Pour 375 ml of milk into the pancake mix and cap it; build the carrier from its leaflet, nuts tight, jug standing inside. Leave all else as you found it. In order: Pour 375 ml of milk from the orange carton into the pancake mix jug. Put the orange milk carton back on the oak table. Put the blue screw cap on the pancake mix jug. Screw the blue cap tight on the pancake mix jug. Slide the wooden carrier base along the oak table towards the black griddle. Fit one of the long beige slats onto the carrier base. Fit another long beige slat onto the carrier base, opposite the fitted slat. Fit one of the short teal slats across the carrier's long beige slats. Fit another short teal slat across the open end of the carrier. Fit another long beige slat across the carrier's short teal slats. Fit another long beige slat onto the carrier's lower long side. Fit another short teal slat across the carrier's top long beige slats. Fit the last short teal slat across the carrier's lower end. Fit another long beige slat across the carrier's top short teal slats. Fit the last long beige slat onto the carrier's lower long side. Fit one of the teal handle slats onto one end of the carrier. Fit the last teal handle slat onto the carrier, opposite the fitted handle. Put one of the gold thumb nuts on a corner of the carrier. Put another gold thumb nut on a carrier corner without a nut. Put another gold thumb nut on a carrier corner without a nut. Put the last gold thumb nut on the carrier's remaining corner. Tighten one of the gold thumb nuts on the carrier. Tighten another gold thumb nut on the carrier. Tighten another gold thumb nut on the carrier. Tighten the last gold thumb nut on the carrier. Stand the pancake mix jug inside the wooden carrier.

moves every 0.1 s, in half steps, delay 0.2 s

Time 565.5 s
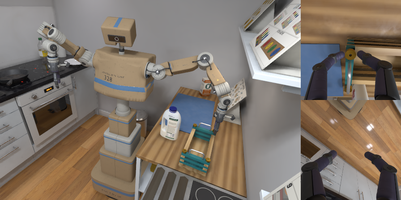C530 R361628501500600500534500406062t500460646i500539647e334557548 L621679473500600499478500402028t500522646i500478647e589575509

hold
Li500499500
L500496503498494499500t500495500i500506500
L500498503498460499500
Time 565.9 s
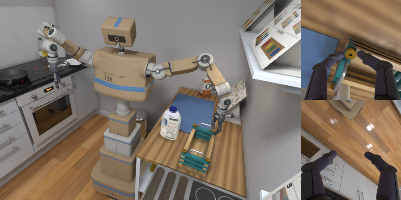C530 R361628501500600500534500406062t500460646i500539647e334557548 L620679473500600500502500400028t500523646i500478647e590577510

L499498504500428500500t500495500
L499498502500444500500t500499500i500503499
L499496502500484500500t500495498i500509497
L499496502500544500500t500490496i500515494
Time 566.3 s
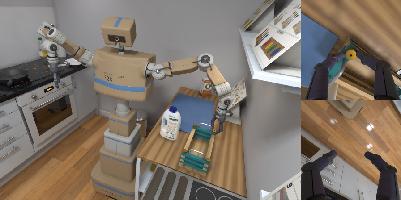C530 R361628501500600500534500406062t500460646i500539647e334557548 L621679473500600500533500406022t500520647i500481647e591578511

L497496503500592500500t500488495i500519492e493490489
L497496503500616500500
L497496503500618500500t500488496
L497496503500618500500i500518493
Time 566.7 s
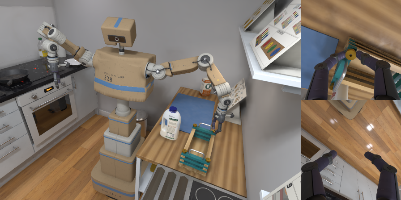C530 R361628501500600500534500406062t500460646i500539647e334557548 L621679473500600500494500400019t500518646i500483647e590577510

L497496503498618499500
L497494503498618499500
L497494503500610500500
L499496502500570500500
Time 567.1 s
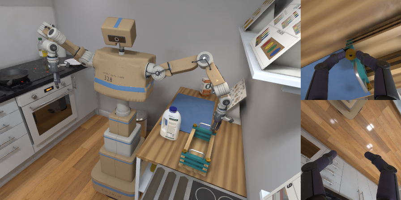C530 R361628501500600500534500406062t500460646i500539647e335557548 L620679473501600500422500438019t500518646i500483647e588573506

L500496503499528502500
hold
hold
L497496503500498500500t500491497i500514495
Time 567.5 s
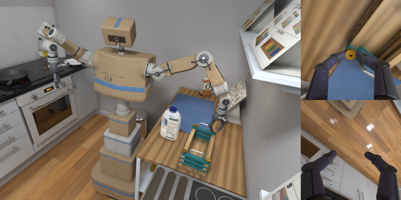C530 R361628501500600500534500406062t500460646i500539647e335557548 L620679473500600500403500476019t500518646i500483647e586571503

L497496503500490500500t500497499i500505499
L497496503500448500500t500501500i500499500e510510513
L497496503500404500500t500503500i500497500
L497496503500382500500t500504500i500496500
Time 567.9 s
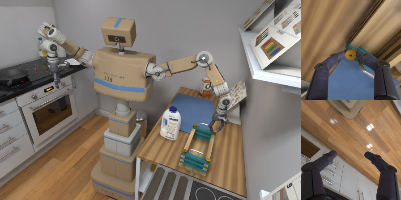C530 R361628501500600500534500406062t500460646i500539647e335557548 L620679473500600500405500470020t500518646i500482647e586571503

L500496503501376498500
L500496503501378498500
L499498502500386500500
L499498502500426500500
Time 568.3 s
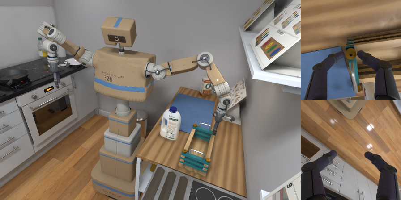C530 R361628501500600500534500406062t500460646i500539647e334557548 L621679473500600500458500409028t500522646i500478647e589574508

L497496503500472500500
L497496503
hold
L500498503500494500500t500495500i500506500
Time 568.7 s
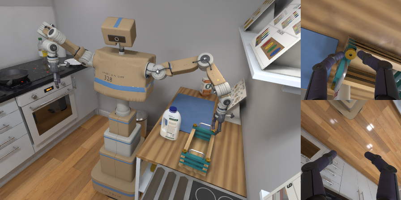C530 R361628501500600500534500406062t500460646i500539647e334557548 L620679473500600500501500400028t500523646i500478647e590577510

L500498503500466500500
L499496502500438500500t500495500i500506500
L499496502500452500500t500497499i500505498
L499498502500488500500t500493497i500511495
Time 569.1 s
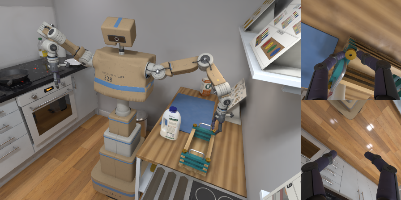C530 R361628501500600500534500406062t500460646i500539647e334557548 L621679473500600500517500401023t500520647i500480648e590577510

L497498503500544500500t500489495i500517492e500500497
L499496502500588500500t500488495i500519492
L499496502500612500500
L499494502498616499500
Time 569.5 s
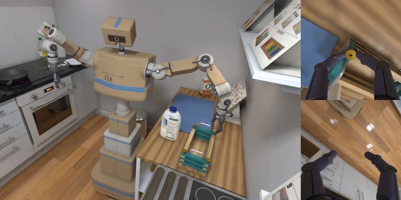C530 R361628501500600500534500406062t500460646i500539647e334557548 L620679473500600500511500401019t500518646i500482646e591578511

L497494503498614499500
L500496503500614500500
L499494502500616500500
L499494502500606500500
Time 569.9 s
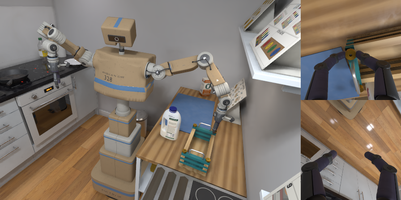C530 R361628501500600500534500406062t500460646i500539647e334557548 L620679473500600500435500424019t500518645i500482646e588574507

L499496502499570502500
L499494502499528502500
hold
hold
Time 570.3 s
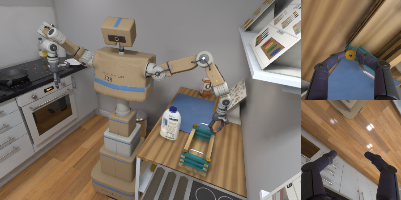C530 R361628501500600500534500406062t500460646i500539647e334557548 L620679473500600500403500475019t500518645i500482646e586571503

L497494503498498499500t500491497i500514495
L497494503498490499500t500497499i500505499
L500494503500450500500t500501500i500499500
L500496503500404500500t500503500i500497500e513518519
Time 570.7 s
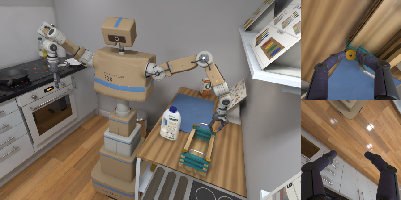C530 R361628501500600500534500406062t500460646i500539647e334557548 L620679473500600500403500475019t500518646i500482646e586571503

L499496502500378500500t500503500
L497498503500378500500i500498500
L499498504500380500500
L497498503500386500500i500499500
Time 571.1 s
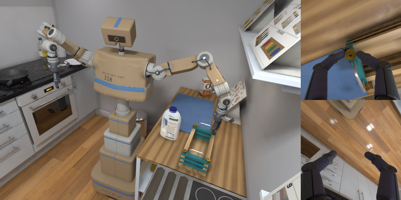C530 R361628501500600500534500406062t500460646i500539647e334557548 L621679473500600500440500420026t500521646i500479647e588574507

L497496503502426501500t500501500
L497496503502468501500
hold
hold
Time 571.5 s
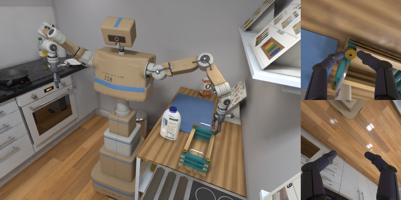C530 R361628501500600500534500406062t500460646i500539647e334557548 L620679473500600500501500400027t500522646i500478647e590577510

L499496502501456498500t500495500i500506500
L499498502500418497500
L499498502498434499500
L497498503500482500500t500499500i500502499
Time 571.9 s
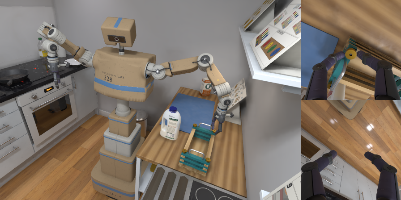C530 R361628501500600500534500406062t500460646i500539647e334557548 L620679473500600501521501402024t500520646i500480647e590577510

L499496504500544500500t500496498i500509496e500500497
L499496502500594500500t500491497i500515494
L499496502500618500500t500488495i500519492
L499496502500622500500i500518493
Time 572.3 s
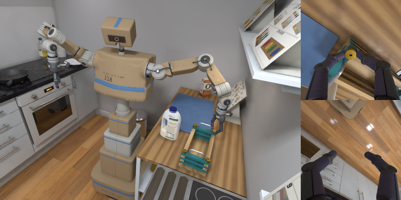C530 R361628501500600500534500406062t500460646i500539647e335557548 L620679473500600500519500402020t500519646i500482647e591578511

L500496503500622500500
L500496503500622500500i500518493
L499496502499622502500t500489496
L499496502499614502500
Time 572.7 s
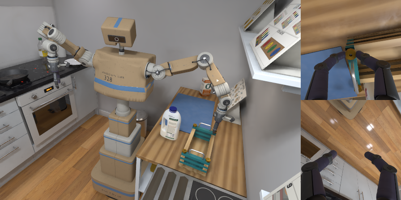C530 R361628501500600500534500406062t500460646i500539647e335557548 L620679473500600501438501421019t500518645i500482646e589574507

L499496502497574500500
L499494502498530499500
hold
hold
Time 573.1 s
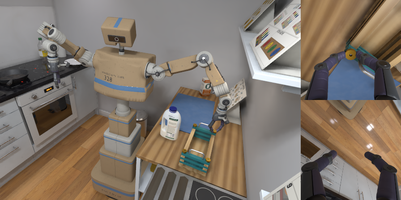C530 R361628501500600500534500406062t500460646i500539647e335557548 L620679473500600500403500475019t500518645i500482646e586571503

Lt500491497i500514495
L499496502500490500500t500497499i500505499
L499496502500448500500t500501500i500499500
L499496502500404500500t500503500i500497500e513516522
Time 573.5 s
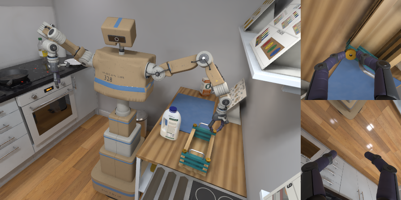C530 R361628501500600500534500406062t500460646i500539647e335557548 L620679473500600500403500475019t500518646i500482646e586571503

L499496504500382500500t500503500i500497500
L499496504500378500500
L497496503500378500500
L497498503500384500500t500501500i500499500
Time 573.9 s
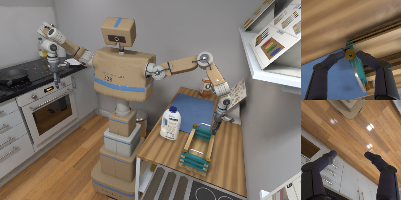C530 R361628501500600500534500406062t500460646i500539647e334557548 L621679473500600500439500420026t500521646i500479647e588574507

L497498503500426500500
L499498504500470500500t500501500
hold
L499496502
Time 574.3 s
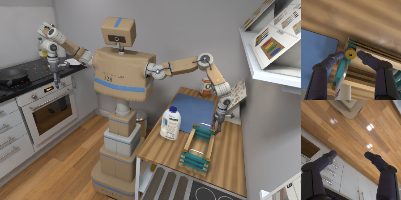C530 R361628501500600500534500406062t500460646i500539647e334557548 L620679473500600500501500400028t500522646i500478647e590577510

L499496502
L499496502500494500500t500496500i500506499
L500496503500462500500
L499496502500434500500t500496500i500506500
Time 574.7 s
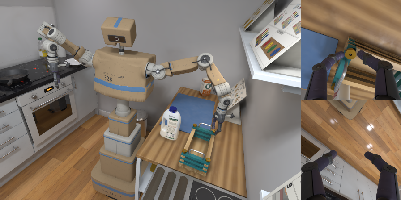C530 R361628501500600500534500406062t500460646i500539647e334557548 L620679473500600500502500400028t500523646i500478647e590577510

L499498502500448500500t500499500i500501500
L497498503500486500500t500496498i500508497
L497498503500544500500t500492497i500514494
L499496502500590500500t500489496i500518493e495490491
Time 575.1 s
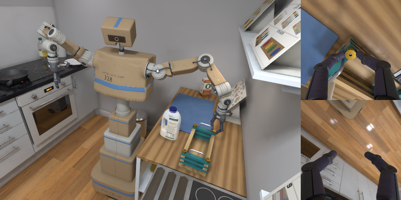C530 R361628501500600500534500406062t500460646i500539647e334557548 L621679473500600500534500406022t500519646i500481647e591578511

L499496502500612500500
L499496502498616499500t500489496
L497496503498618499500
L499496502500620500500
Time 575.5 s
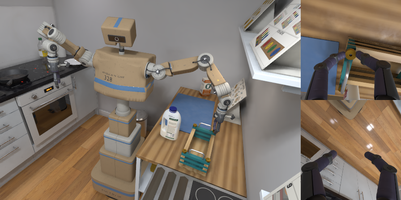C530 R361628501500600500534500406062t500460646i500539647e334557548 L621679473500600500474500404019t500518645i500482646e590577509

L499496502500618500500
L499494502500610500500
L499494502499568502500
L499496502499526502500
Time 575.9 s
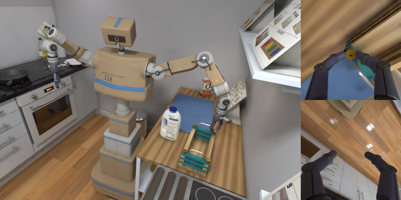C530 R361628501500600500534500406062t500460646i500539647e334557548 L620679473500600500410500456019t500518645i500482646e587572505

hold
L497496503498500499500
hold
hold
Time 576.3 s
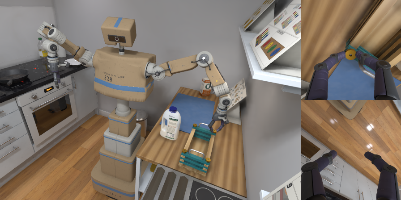C530 R361628501500600500534500406062t500460646i500539647e334557548 L620679473500600500403500475019t500518645i500482646e586571503

Lt500492497i500513495
L499494502500492500500t500497499i500505499
L499494502500458500500t500501500i500499500
L499496502500422500500t500503500i500497500
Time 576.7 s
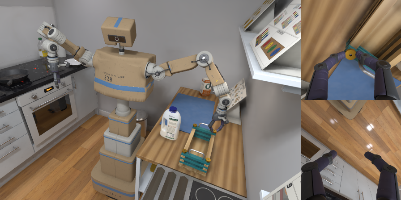C530 R361628501500600500534500406062t500460646i500539647e334557548 L620679473500600500403500475019t500518645i500482646e586571504

L500496503500402500500t500503500e515520520
L499498504500400500500
L499498504500400500500
L497496503500402500500
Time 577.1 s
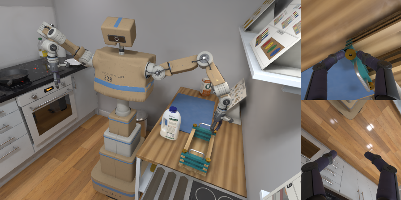C530 R361628501500600500534500406062t500460646i500539647e334557548 L621679473500600500430500428026t500521645i500479647e588573506

L499496502500400500500i500499500
L499496502500402500500t500501500
L499498504500400500500
L499498504500404500500
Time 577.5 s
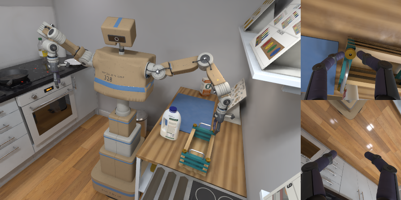C530 R361628501500600500534500406062t500460646i500539647e334557548 L620679473500600500493500400027t500521645i500478646e590576510

L497498503502438501500
hold
L499496502
Lt500501500
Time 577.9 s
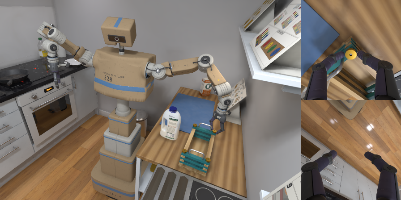C530 R361628501500600500534500406062t500460646i500539647e334557548 L620679473500600500546500411028t500522646i500478646e591579512

Lt500496500i500505500
L499496504498500499500
hold
Lt500501500i500501500
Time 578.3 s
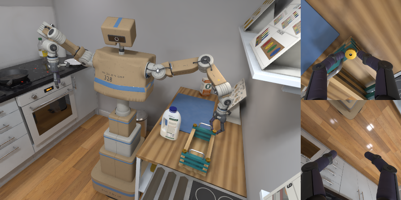C530 R361628501500600500534500406062t500460646i500539647e334557548 L620679473500600500546500411025t500521646i500480647e591579511

Lt500488496i500518493
L499498502500502500500t500476489i500535481
L499498502500508500500t500467481i500545469
L499496502500534500500t500469482
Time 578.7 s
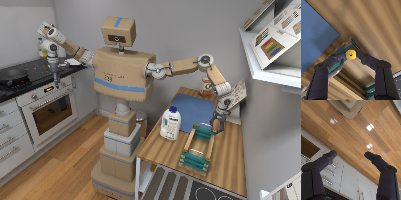C530 R361628501500600500534500406062t500460646i500539647e334557548 L620679473500600500546500411019t500519645i500483646e591579512

L499498502500562500500t500468482i500545470
L499496502500578500500t500469483
L499496502498578499500e495492493
L499496502498560499500
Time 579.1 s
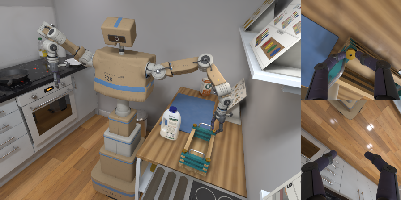C530 R361628501500600500534500406062t500460646i500539647e334557548 L620679473500600500518500402017t500517645i500483646e591578510

L499496502500540500500
L499496502500528500500
L499496502500526500500
L499496502499526502500
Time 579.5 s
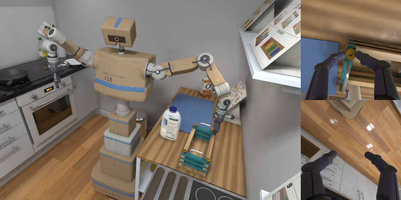C530 R361628501500600500534500406062t500460646i500539647e335557548 L620679473500600501479501402017t500517645i500483646e590576509

L499496502499530502500
L500496503498548499500
L499496502498568499500
L499496502500580500500
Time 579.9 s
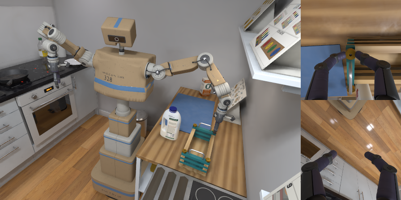C530 R361628501500600500534500406062t500460646i500539647e335557548 L620679473500600500458500409017t500517645i500483646e589576508

L499496502500576500500
L499496502499548502500
hold
hold
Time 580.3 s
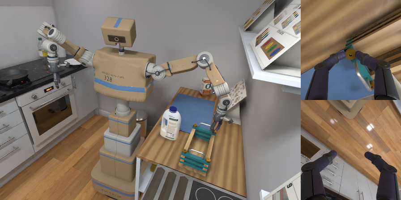C530 R361628501500600500534500406062t500460646i500539647e335557548 L620679473500600500419500442017t500517645i500483646e587573505

hold
Lt500484493i500526488
L499494502498492499500t500499500i500501500
L499494502498466499500t500502500i500498500
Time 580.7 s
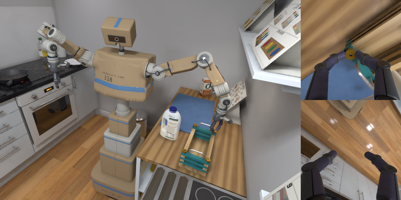C530 R361628501500600500534500406062t500460646i500539647e335557548 L620679473500600500417500445017t500517645i500483646e587573505

L500496503500436500500t500503500i500498500
L500496503500420500500
L497496503500418500500e511518517
L496498505500418500500
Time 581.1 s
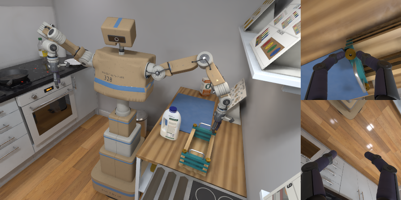C530 R361628501500600500534500406062t500460646i500539647e335557548 L621679473500600500436500423024t500520645i500480646e588573506

L497498503500424500500t500499499
L497498503500450500500t500499500
L499496502500480500500t500501500i500499500
Lt500501501
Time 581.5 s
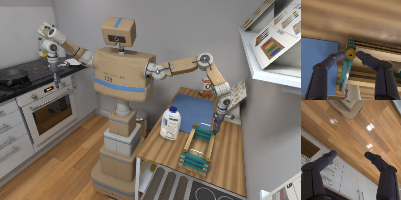C530 R361628501500600500534500406062t500460646i500539647e335557548 L620679473500600500487500401024t500520645i500480646e590576510

Li500499500
Lt500498501i500504500
Lt500497501
L499498504t500496500
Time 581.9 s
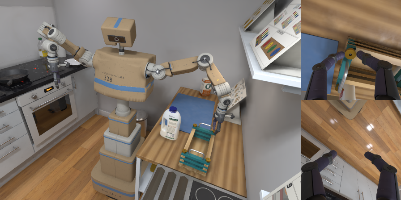C530 R361628501500600500534500406062t500460646i500539647e335557548 L620679473500600500491500400025t500521645i500479646e590577510

Lt500501500i500501500
Lt500488495i500519493
L497496503500502500500t500475488i500535481
L499496502500508500500t500466481i500545469
